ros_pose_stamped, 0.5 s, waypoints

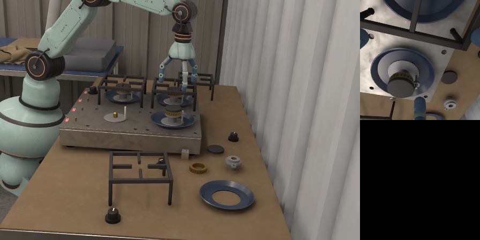R 506 -176 196, 0 -1 -100, 96 -28 0, 124, tips 0 -71 147, 61 35 147, -61 35 147. Base. Camera 498 -1700 659, 1 93 -37, 100 2 7
pose: {position: {x: 0.5063, y: -0.1760, z: 0.1960}, orientation: {x: 0.800, y: 0.599, z: -0.005, w: 0.005}}
gripper: {position: 0.1245}
thumb: {thumb_x: 0.0000, thumb_y: -0.0705, thumb_z: 0.1468}
index: {index_x: 0.0610, index_y: 0.0350, index_z: 0.1465}
middle: {middle_x: -0.0606, middle_y: 0.0348, middle_z: 0.1467}
base: {forward: 0.0000, left: 0.0000, turn_left: 0.000}

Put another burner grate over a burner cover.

pose: {position: {x: 0.5321, y: 0.0054, z: 0.1963}, orientation: {x: 0.771, y: 0.637, z: -0.003, w: -0.001}}
gripper: {position: 0.1246}
thumb: {thumb_x: 0.0000, thumb_y: -0.0707, thumb_z: 0.1468}
index: {index_x: 0.0606, index_y: 0.0349, index_z: 0.1468}
middle: {middle_x: -0.0609, middle_y: 0.0351, middle_z: 0.1467}
base: {forward: 0.0001, left: 0.0000, turn_left: 0.000}
